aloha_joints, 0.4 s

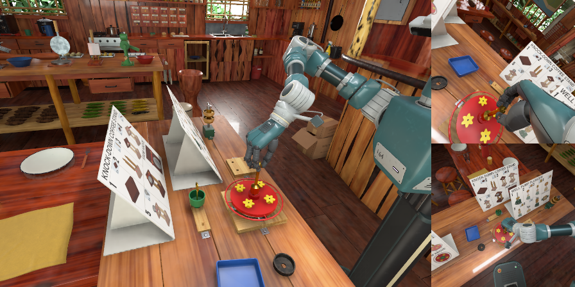R joints 117 35 -109 122 -106 56 -114, 472 23 187, -1 1 -100, 87 49 0, 10, tips 15 33 124, 24 56 125, 6 60 125, -10 40 60, -21 40 54. Torso joints 684. Base. Camera 587 576 593, 3 -85 -52, -100 -6 4
[2.049, 0.616, -1.904, 2.132, -1.856, 0.986, -1.987, 0.10, 0.015, 0.033, 0.124, 0.024, 0.056, 0.125, 0.006, 0.060, 0.125, -0.010, 0.040, 0.060, -0.021, 0.040, 0.054, 0.684, 0.000, 0.000, 0.000]

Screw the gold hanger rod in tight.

[2.089, 0.322, -1.905, 2.040, -1.776, 1.503, -1.071, 0.00, 0.017, 0.046, 0.120, 0.022, 0.050, 0.123, 0.006, 0.054, 0.122, -0.010, 0.041, 0.058, -0.021, 0.041, 0.051, 0.684, 0.000, 0.000, 0.000]
